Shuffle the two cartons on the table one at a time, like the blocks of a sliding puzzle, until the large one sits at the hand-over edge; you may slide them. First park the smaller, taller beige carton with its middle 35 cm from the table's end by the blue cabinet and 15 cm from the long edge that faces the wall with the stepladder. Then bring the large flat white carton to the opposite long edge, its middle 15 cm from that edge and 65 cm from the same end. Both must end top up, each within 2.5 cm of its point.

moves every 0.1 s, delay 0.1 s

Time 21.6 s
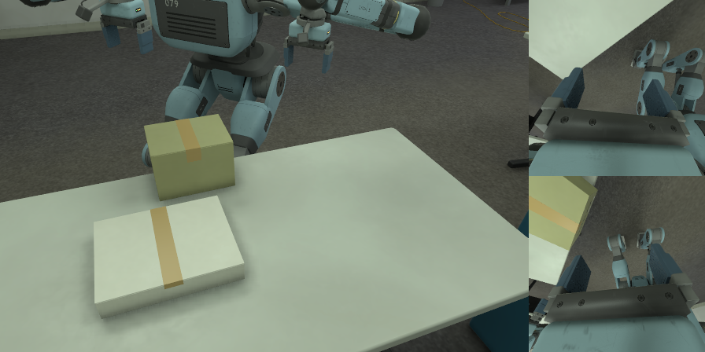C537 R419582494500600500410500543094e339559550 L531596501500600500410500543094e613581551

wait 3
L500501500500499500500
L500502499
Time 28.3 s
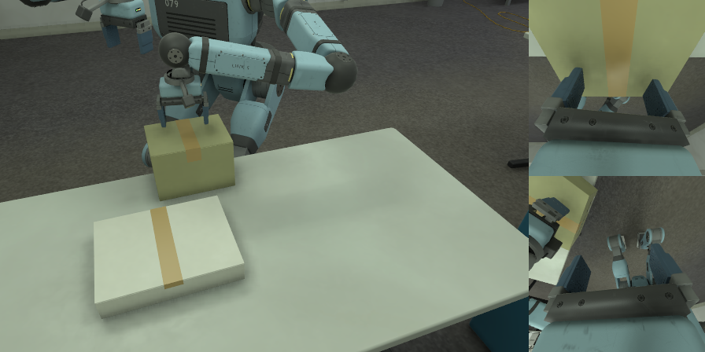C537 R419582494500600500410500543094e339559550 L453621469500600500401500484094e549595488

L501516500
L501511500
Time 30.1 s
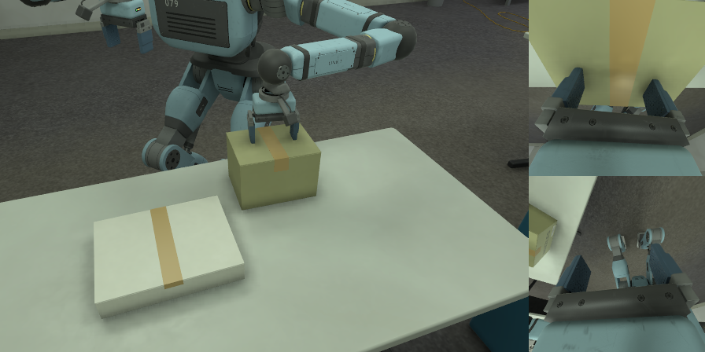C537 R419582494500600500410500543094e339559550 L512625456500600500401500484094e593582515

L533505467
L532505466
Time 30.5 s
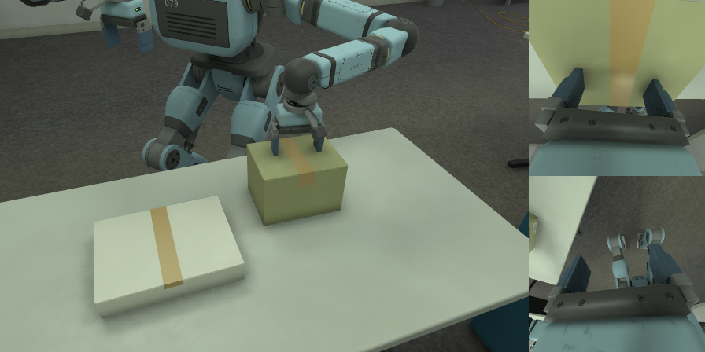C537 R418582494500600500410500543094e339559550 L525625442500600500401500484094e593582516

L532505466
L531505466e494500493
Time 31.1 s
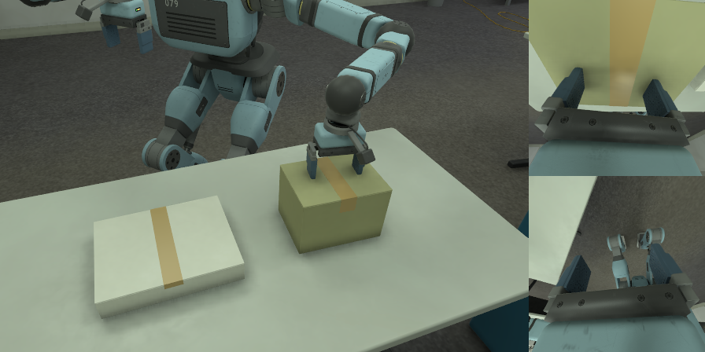C537 R418582494500600500410500543094e339559550 L545625420500600500401500484094e588583510

L531505466
L531505466
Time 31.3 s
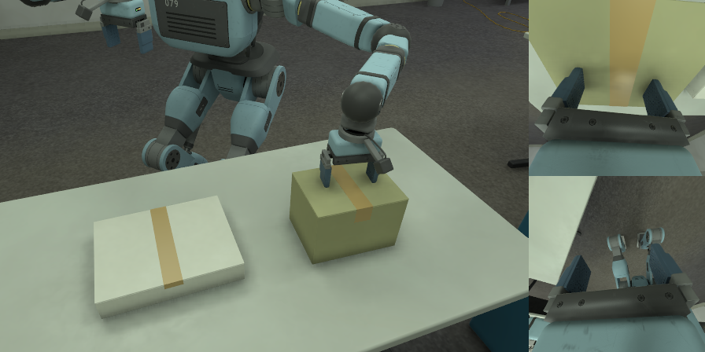C537 R418582494500600500410500543094e339559550 L551625413500600500401500484094e585584507

L532505466
L532505466
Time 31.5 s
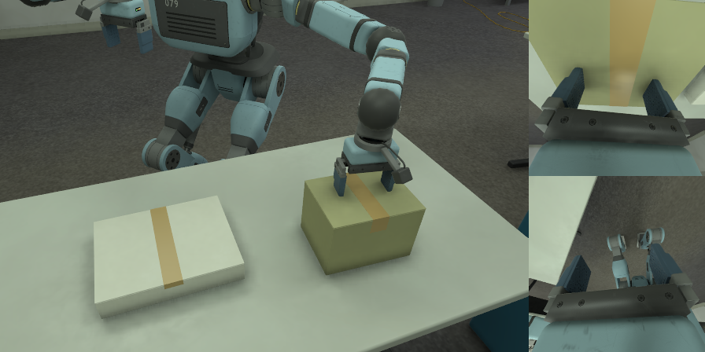C537 R418582494500600500410500543094e339559550 L558625406500600500401500484094e580584503

L529505468
L526505471
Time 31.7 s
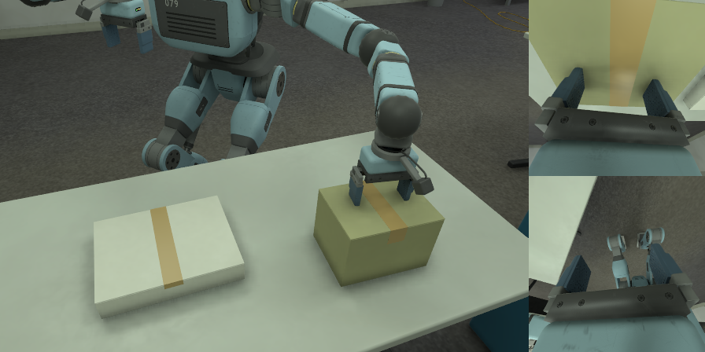C537 R418582494500600500410500543094e339559550 L564625399500600500401500484094e574584498

L520505478
L514505485
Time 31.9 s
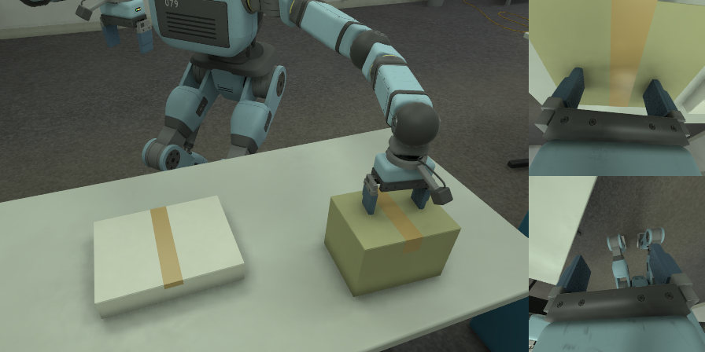C537 R418582494500600500410500543094e339559550 L569625394500600500401500484094e567583494

L508505492
hold
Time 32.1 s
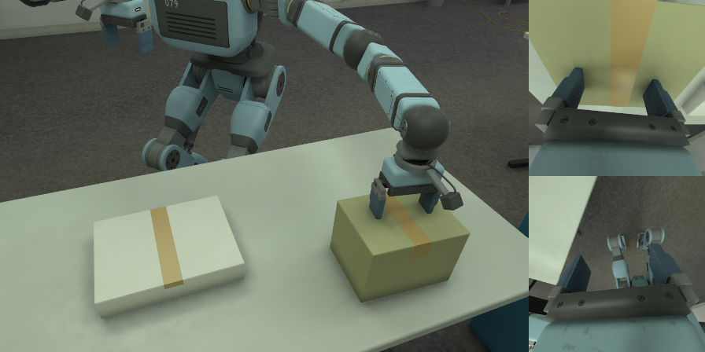C537 R418582494500600500410500543094e339559550 L570625392500600500401500484094e564582492

hold
hold
L500495499500501500500
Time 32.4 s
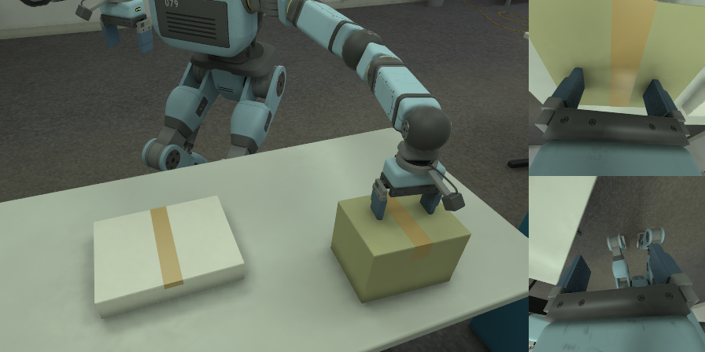C537 R418582494500600500410500543094e339559550 L570625392500600500401500484094e564582492

L495486499500502500500
L477483500500504500500e503494502
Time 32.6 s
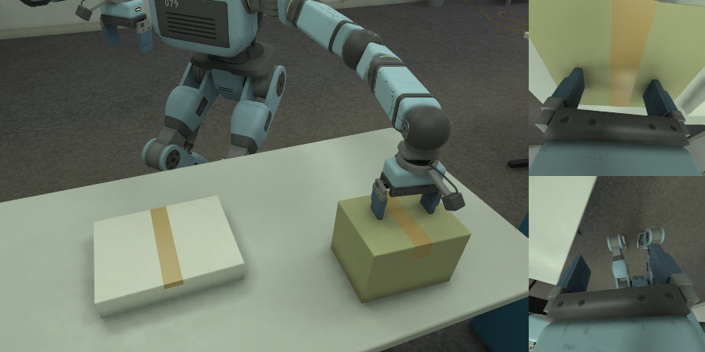C537 R419582494500600500410500543094e339559550 L570624392500600500401500485094e565581492

L459487502500506500500e502498502
L450495503500507500500e500502501
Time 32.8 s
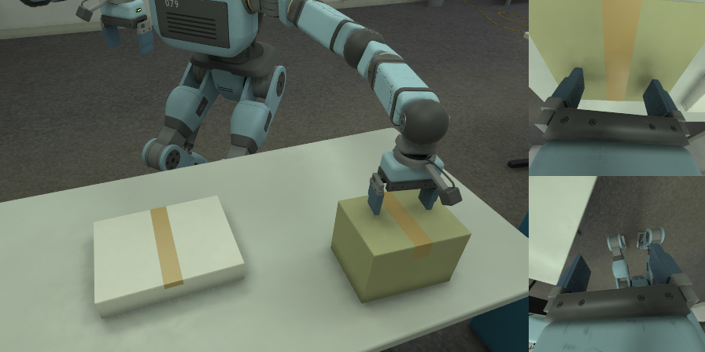C537 R419582494500600500410500543094e339559550 L564620392500600500401500488094e565580492

L448500503500506500500
L448501503500506500500
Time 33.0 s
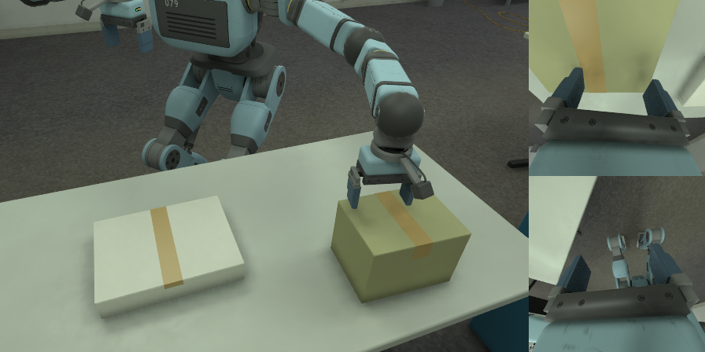C537 R419582494500600500410500543094e339559550 L552620393500600500400500493094e565581492

L447500503500507501500
L447500503500507501500
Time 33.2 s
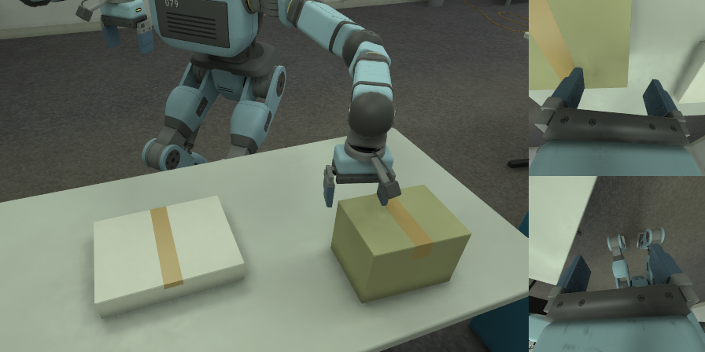C537 R419582494500600500410500543094e339559550 L541620394500600500400500498094e562583491

L448502503500506500500
L448504503500506500500
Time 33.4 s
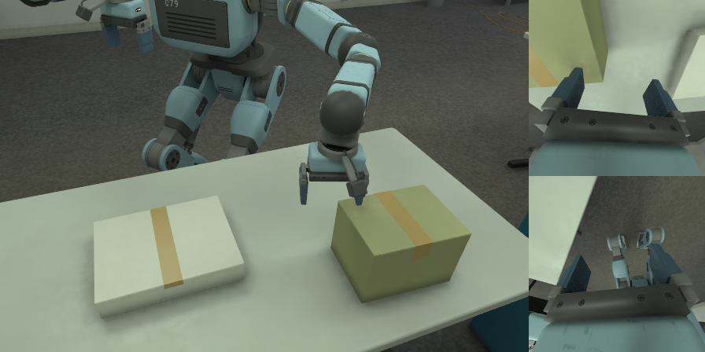C537 R419582494500600500410500543094e339559550 L529620395500600500400500503094e558584489

L448506503501507500500e479503492
L448509503501507500500e476504491
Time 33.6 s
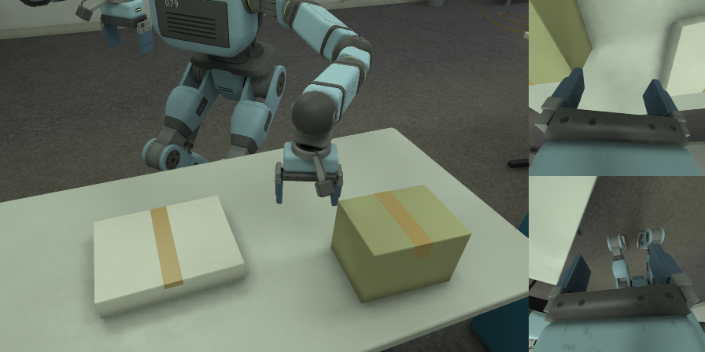C537 R419582494500600500410500543094e339559550 L518621396500600500400500508094e554585487

L449511502500506500500e475504491
L450515503500506501500
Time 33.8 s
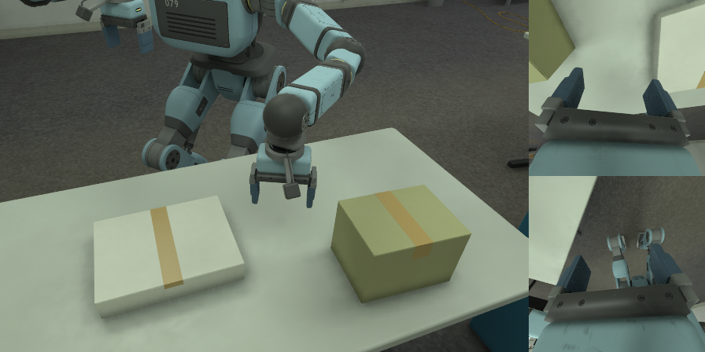C537 R419582494500600500410500543094e339559550 L506623396500600500401500513094e548586485

L450516503500506501500
L451518503500507500500
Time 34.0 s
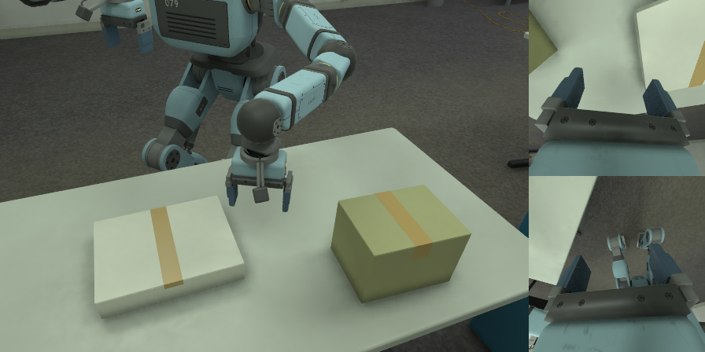C537 R419582494500600500410500543094e339559550 L498625397500600500401500516094e545587485

L451519502500507500500
L451519503500507500500
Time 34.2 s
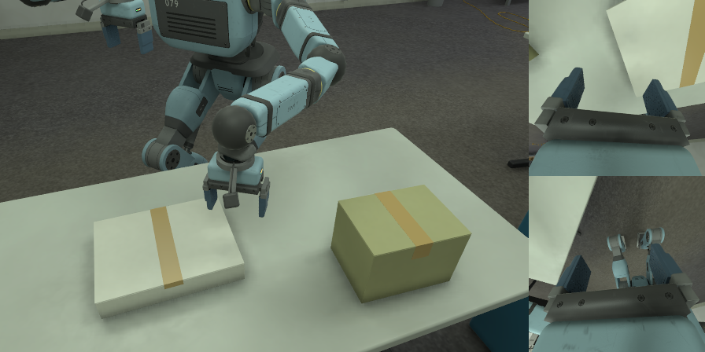C537 R419582494500600500410500543094e339559550 L484630398500600500403500523094e535590482

L451519503500507500500
L452519503499506500500
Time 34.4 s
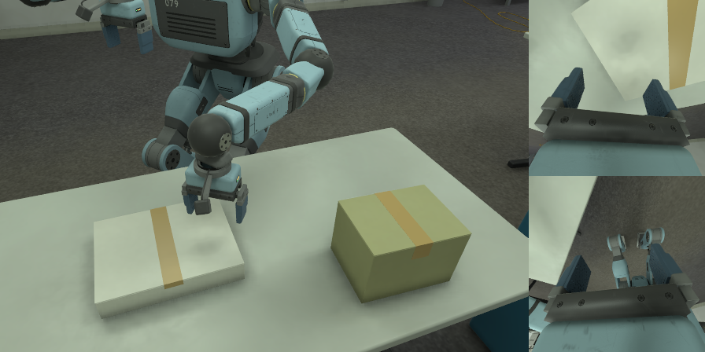C537 R419582494500600500410500543094e339559550 L473634398500600500404500528094e526592481

L455519503499505500500
L464515502500504500500e470501499
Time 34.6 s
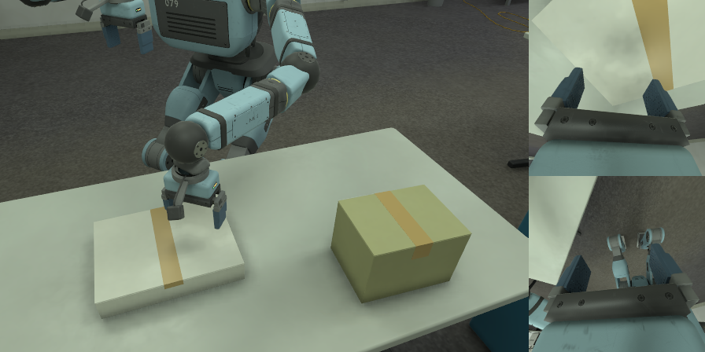C537 R419582494500600500410500543094e339559550 L463639399500600500405500532094e518593481

L475510501500503500500
L488505500
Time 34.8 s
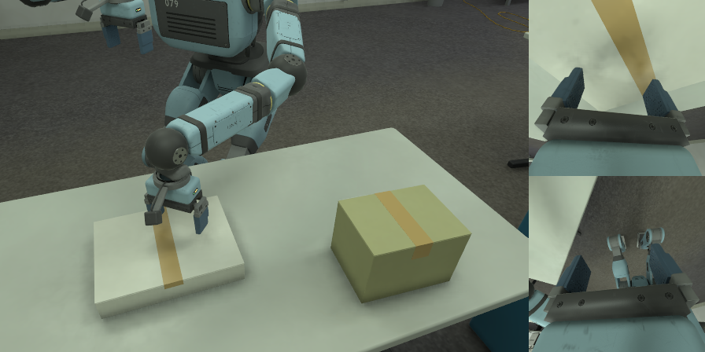C537 R419582494500600500410500543094e339559550 L457641400500600500406500534094e515593481

hold
hold
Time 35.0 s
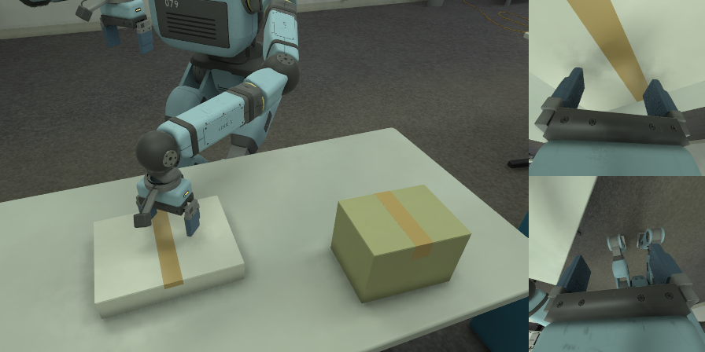C537 R419582494500600500410500543094e339559550 L454643400500600500407500536094e512593481

hold
L500500500
L500501500
L500508500
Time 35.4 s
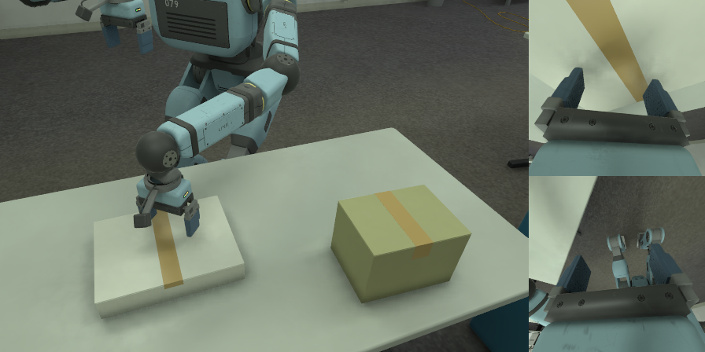C537 R419582494500600500410500543094e339559550 L454643400500600500407500536094e512593481

L500514500
L500515500
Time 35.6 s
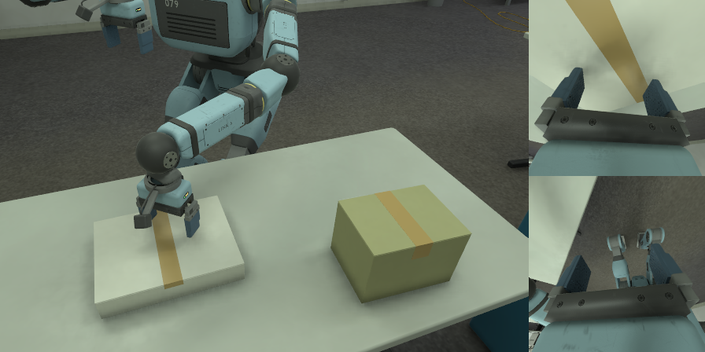C537 R419582494500600500410500543094e339559550 L454644400500600500407500536094e512594481

L500511501
L502506506
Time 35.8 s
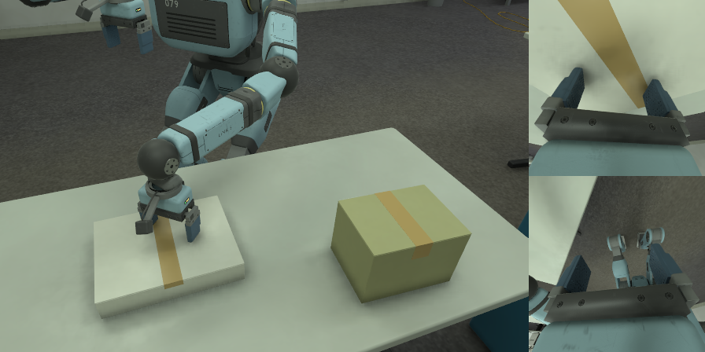C537 R419582494500600500410500543094e339559550 L454648400500600500407500536094e511595481

L505506514
L510505522
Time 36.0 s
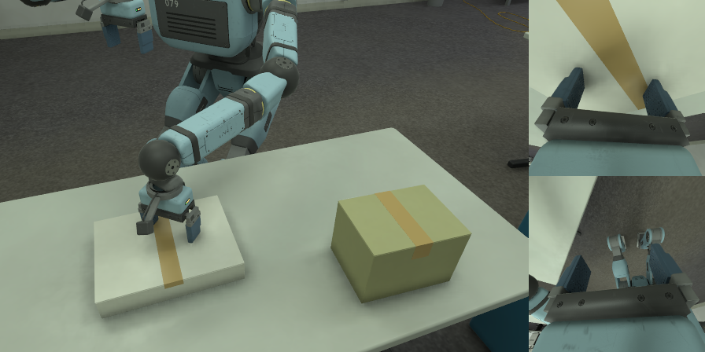C537 R419582494500600500410500543094e339559550 L454648401500600500406500535094e513596481

L512506530
L514506535
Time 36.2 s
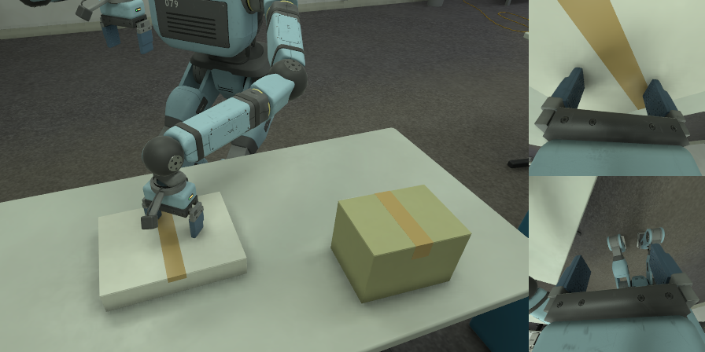C537 R419582494500600500410500543094e339559550 L456648405500600500406500535094e520598482

L515506539e544507510
L516506540
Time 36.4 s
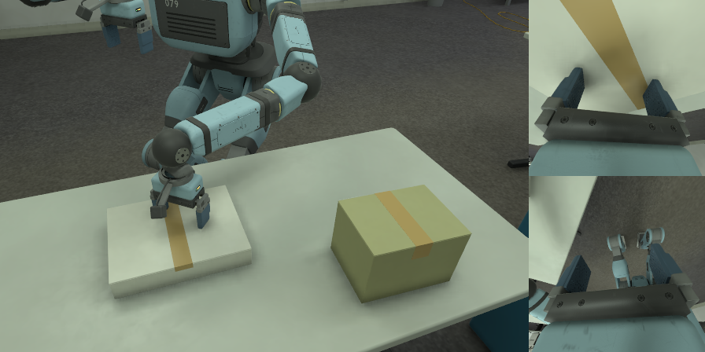C537 R419582494500600500410500543094e339559550 L459648414500600499406500535094e533600485

L516506540
L516506540
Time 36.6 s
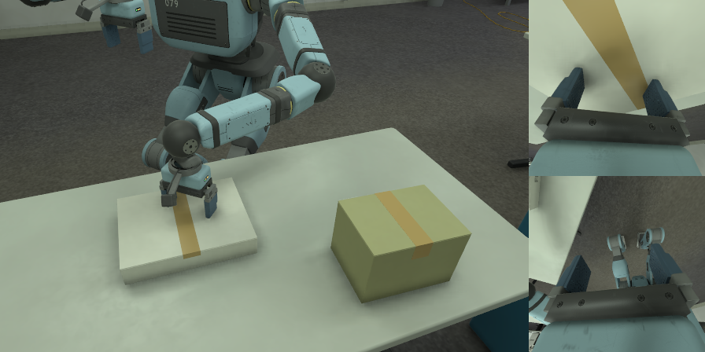C537 R419582494500600500410500543094e339559550 L463648423500600499406500535094e542601487

L515506540
L515506541
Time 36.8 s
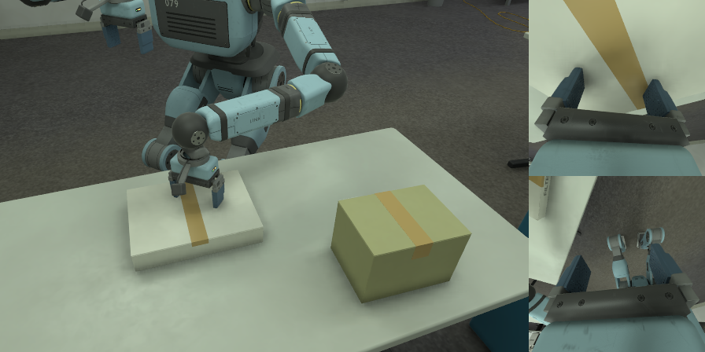C537 R419582494500600500410500543094e339559550 L466648431500600499406500535094e549602490

L516506540e532499514
L515506537e529497513
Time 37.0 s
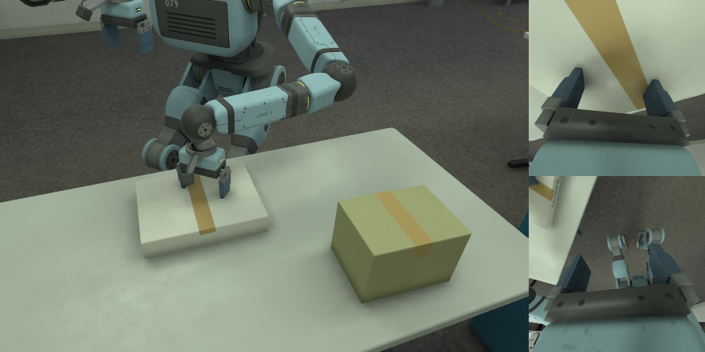C537 R419582494500600500410500543094e339559550 L469648440500600499406500535094e556602493

L513506533
L510506526
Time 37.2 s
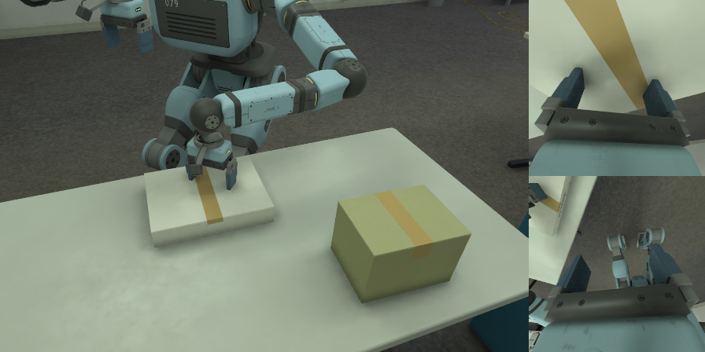C537 R419582494500600500410500543094e339559550 L472648447500600499406500535094e561601495

L507506518
L504506510
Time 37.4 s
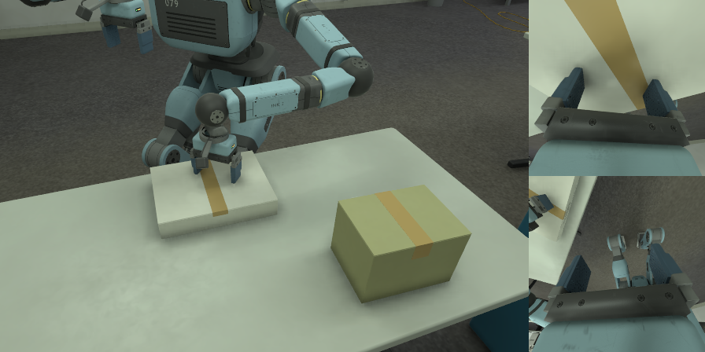C537 R419582494500600500410500543094e339559550 L474648452500600499406500535094e564601497

hold
hold
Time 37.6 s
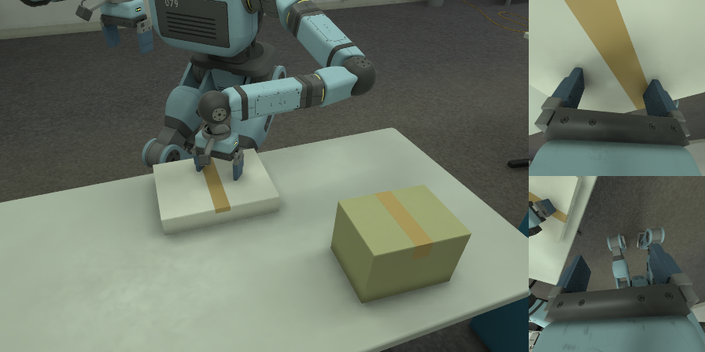C537 R419582494500600500410500543094e339559550 L474648453500600500406500535094e564601497

L501495502
L501484504
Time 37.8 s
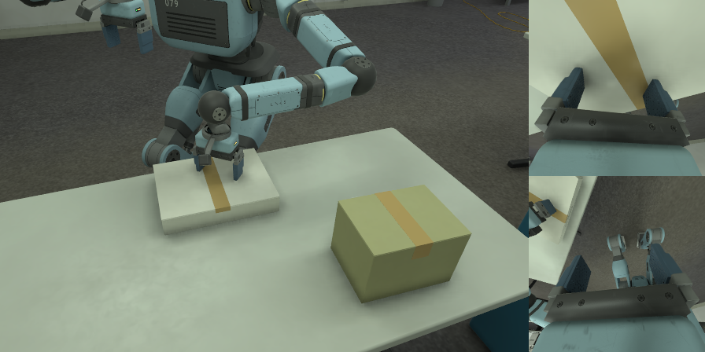C537 R419582494500600500410500543094e339559550 L474648453500600500406500535094e565601497

L503468510
L505459518
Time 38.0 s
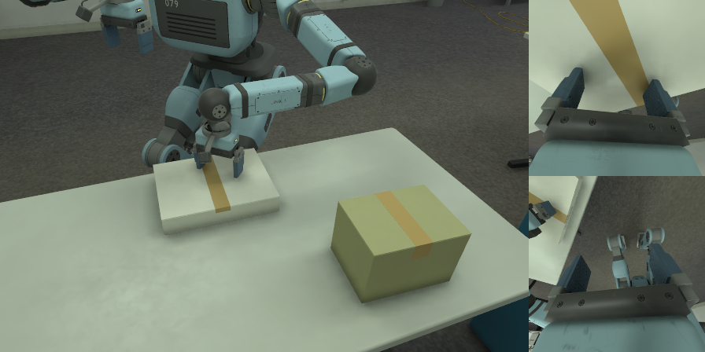C537 R419582494500600500410500543094e339559550 L475643454500600500407500535094e566598497

L508461527
L510468532
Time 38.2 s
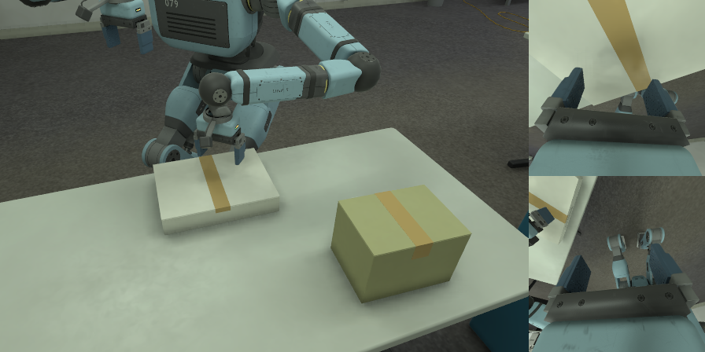C537 R419582494500600500410500543094e339559550 L476634459500600500407500536094e569595498

L509476529
L506484520
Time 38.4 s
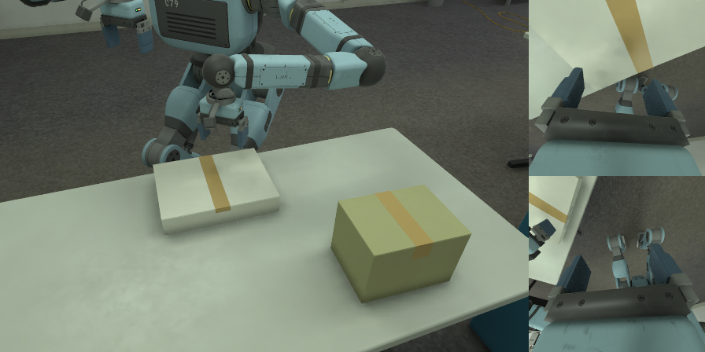C537 R419582494500600500410500543094e339559550 L478627466500600499407500536094e573593500

L503492510
hold
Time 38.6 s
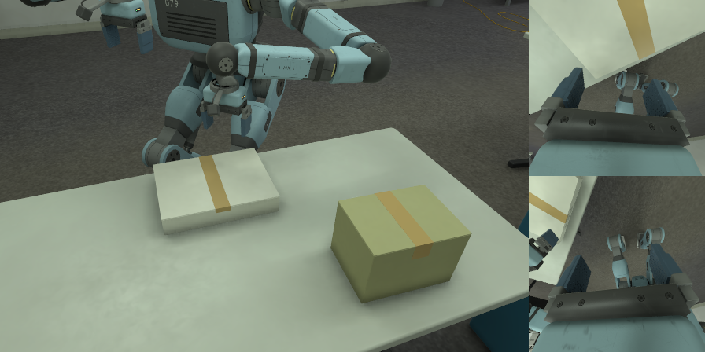C537 R419582494500600500410500543094e339559550 L479624470500600499407501536094e574592500

hold
hold
